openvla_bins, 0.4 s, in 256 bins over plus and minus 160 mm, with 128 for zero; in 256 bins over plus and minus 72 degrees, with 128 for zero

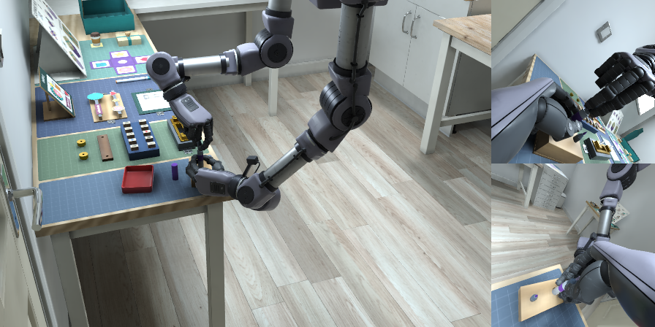R -122 -53 1467, 0 85 53, 82 30 -48, 7, tips 15 36 124, 21 58 126, 5 58 126, -12 42 57, -28 39 51. L -121 -12 1485, -34 -50 80, 94 -17 29, 10, tips 15 -34 124, 21 -59 125, 5 -59 124, -12 -43 55, -28 -40 51. Base. Camera 854, 1 -85 -53

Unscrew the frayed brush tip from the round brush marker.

130 129 127 128 176 158 35 128 125 129 128 131 128 128 131 128 128 128 128 128 128 128 128 128 128 128 128 128 0 128 128 128 128 128 128 128 128 128 128 128 128 128 128 128 128 128 128
